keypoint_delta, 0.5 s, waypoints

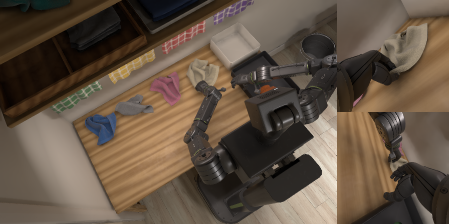R 263 1371 670, 0 100 0, -94 0 33, 42, tips 12 12 104, 17 66 105, 3 67 105, -11 67 102, -23 69 92. L 69 1472 720, -7 99 12, 46 14 -87, 6, tips 13 -31 103, 17 -49 105, 4 -50 104, -10 -46 103, -23 -48 92. Base. Camera 2288, -9 93 36, 100 10 0

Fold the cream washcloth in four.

R521500497504501498496501500t500500500i500500500m500500500r500500500l500501500 L504472451500500501507503491t501490497i500507498m500504499r500503500l500501500 B500500500
